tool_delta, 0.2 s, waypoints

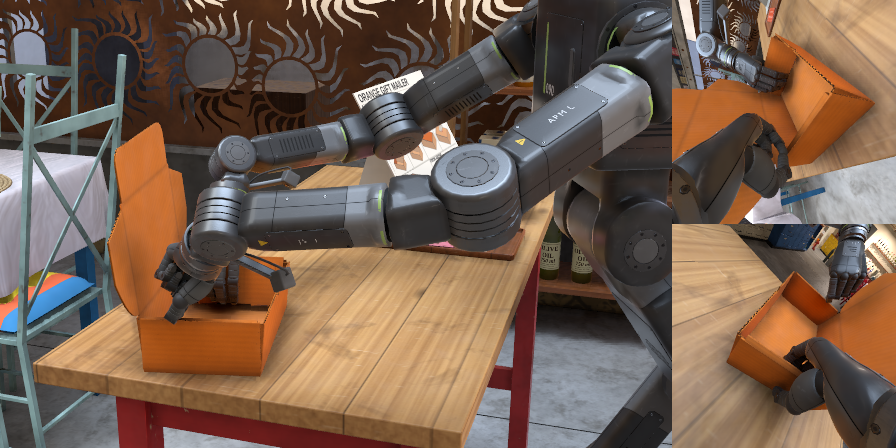R -168 546 1420, 1 100 0, -9 1 -100, 25, tips 15 30 123, 21 69 125, 4 70 125, -12 69 121, -27 68 110. L -224 492 1173, -55 83 4, -6 1 -100, 0, tips 16 -41 106, 20 -50 107, 6 -45 63, -10 -43 56, -22 -42 51. Base. Camera 574, 0 29 96, 100 0 0

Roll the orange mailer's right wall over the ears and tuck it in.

R500497501499500500482t502516495i500488497m501493498r500497499l500499500 L504501506499500500500t504483489i503515488m500500500r500500500l500500500 B500500500
